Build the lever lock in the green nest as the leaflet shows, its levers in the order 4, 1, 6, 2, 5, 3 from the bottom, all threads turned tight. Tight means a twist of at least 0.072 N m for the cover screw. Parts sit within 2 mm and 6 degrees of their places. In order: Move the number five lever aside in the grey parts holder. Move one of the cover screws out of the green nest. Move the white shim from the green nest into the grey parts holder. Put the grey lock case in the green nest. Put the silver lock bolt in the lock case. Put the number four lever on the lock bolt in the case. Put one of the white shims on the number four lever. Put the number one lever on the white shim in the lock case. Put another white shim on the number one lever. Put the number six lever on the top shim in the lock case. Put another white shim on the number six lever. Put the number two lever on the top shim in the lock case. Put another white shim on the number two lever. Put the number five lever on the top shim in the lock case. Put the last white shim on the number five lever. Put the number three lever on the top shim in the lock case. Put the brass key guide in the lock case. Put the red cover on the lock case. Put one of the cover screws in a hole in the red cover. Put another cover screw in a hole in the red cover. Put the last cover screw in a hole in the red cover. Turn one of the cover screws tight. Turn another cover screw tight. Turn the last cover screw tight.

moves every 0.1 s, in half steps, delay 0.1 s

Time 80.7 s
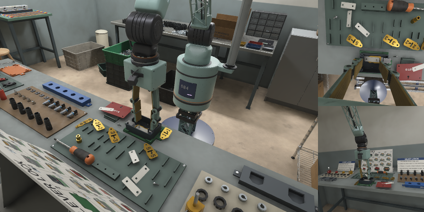C535 R490616398501600501423501564078e523445470

R535496493498562502500
R539500494498566502500
R539498494496566502500
R537500491496566502500
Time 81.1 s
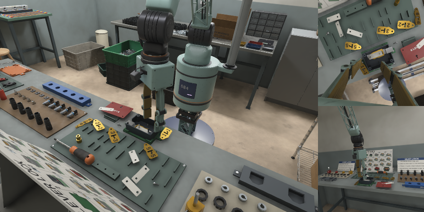C535 R497616396500600499456501590080e527444470

R537500495496566500500
R537500493494568499500
R537498493494566497500
R535498495494562497500
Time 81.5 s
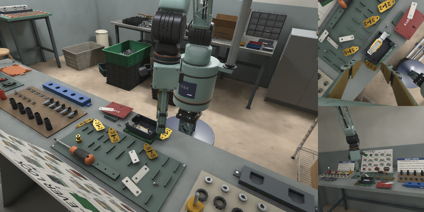C535 R506615395498600496511505599080e534441471

R529500495496556498500
R524504496496540498500
R514512497498524498500
R506518501500512498500
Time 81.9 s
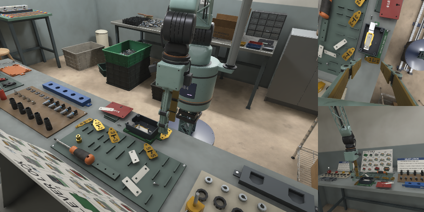C535 R511617394497600494542507591080e537441470

R504522498500506500500
R502522500
R502520500
R500514500
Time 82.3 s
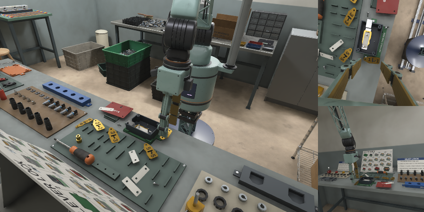C535 R512621394496600494545507589080e536442468

hold
hold
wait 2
R500508498498502500500
R502518498
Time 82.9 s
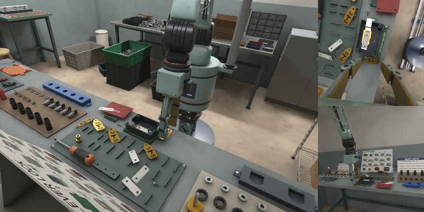C535 R512622394497600494544507589080e536443467

R502522498
R502518500
R500514500
R500514500
